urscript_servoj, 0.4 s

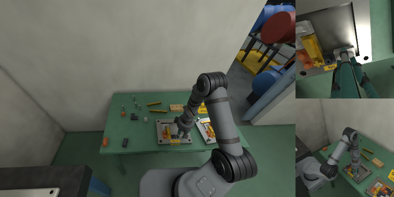R joints 60 -69 49 127 -6 5 -17, 426 -93 871, 0 -1 -100, 49 -87 0, 29. Torso joints 859. Base. Camera 22 165 1694, 69 -3 -72, -4 -100 0
servoj([1.0473, -1.2007, 0.8604, 2.2122, -0.1073, 0.0858, -0.2975])
rq_move(198)
set_torso([0.859])
set_base([0.000, 0.000, 0.0000])

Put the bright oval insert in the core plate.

servoj([1.0665, -1.2333, 0.8653, 2.2092, -0.1109, 0.0834, -0.2796])
rq_move(223)
set_torso([0.860])
